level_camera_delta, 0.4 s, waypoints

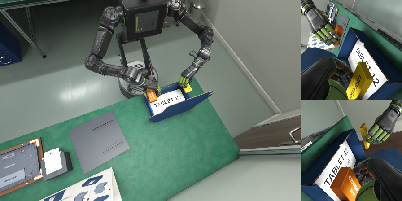R 91 803 374, 19 87 -45, 92 0 38, 47, tips 15 15 124, 21 78 125, 4 78 125, -12 77 122, -27 75 109. L 329 802 470, 19 87 -46, 93 0 38, 41, tips 15 -19 124, 21 -77 125, 4 -73 126, -12 -69 122, -27 -71 109. Base. Camera 1740, 10 92 39, 99 -10 0

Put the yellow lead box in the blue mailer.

R564526469499499500485t499513498i500493499m500496499r500497500l500500500 L470527431499500500485t499487498i500504499m501509498l500500500 B500500500
